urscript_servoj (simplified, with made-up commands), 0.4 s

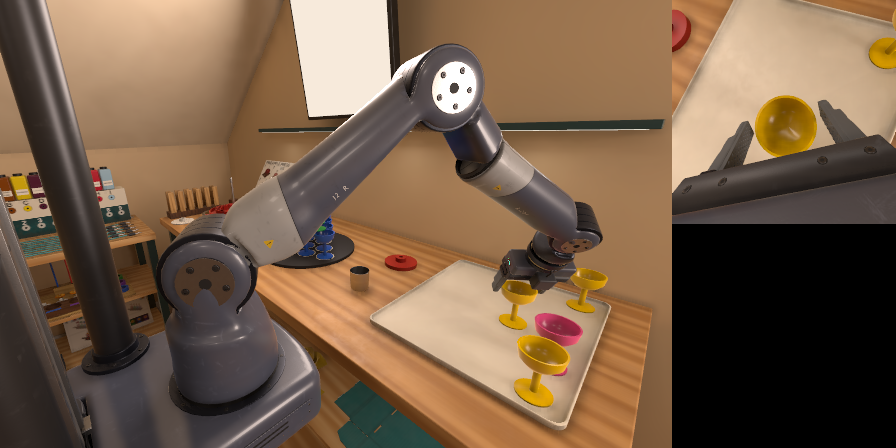R joints 32 59 63 43 53 -96, 641 -213 97, 44 37 -82, 64 -77 0, 84. Torso joints 581. Base. Camera -67 -383 445, 64 70 -30, 73 -68 -2
servoj([0.5499, 1.0384, 1.1027, 0.7483, 0.9317, -1.6832])
rq_move(59)
set_torso([0.581])
set_base([0.000, 0.000, 0.0000])

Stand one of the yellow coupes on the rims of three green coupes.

servoj([0.5507, 1.0434, 1.1025, 0.7490, 0.9285, -1.6867])
